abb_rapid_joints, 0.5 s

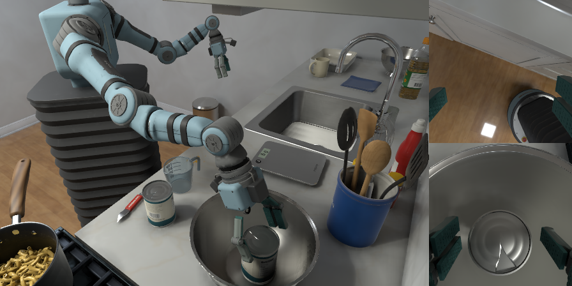R joints 47 54 37 28 -70 12, 425 -698 111, 28 -36 -89, -79 -62 0, 97. L joints 48 9 75 21 -110 161, 542 222 127, 23 -22 -95, -40 -91 11, 120. Torso joints 455. Camera 273 -1053 596, 13 82 -55, 98 -17 -2
T_ROB_R: MoveAbsJ [47.0,53.6,37.1,28.0,-70.1,12.3], vmax, fine, tool0;
T_ROB_R: g_MoveTo 97.1;
T_ROB_L: MoveAbsJ [48.3,9.0,75.0,21.1,-109.8,160.8], vmax, fine, tool0;
T_ROB_L: g_MoveTo 120.0;
Set_torso [455.2];

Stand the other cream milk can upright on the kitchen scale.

T_ROB_R: MoveAbsJ [41.0,59.8,60.0,31.9,-87.6,26.2], vmax, fine, tool0;
T_ROB_L: MoveAbsJ [48.3,9.0,74.9,21.1,-109.7,160.7], vmax, fine, tool0;
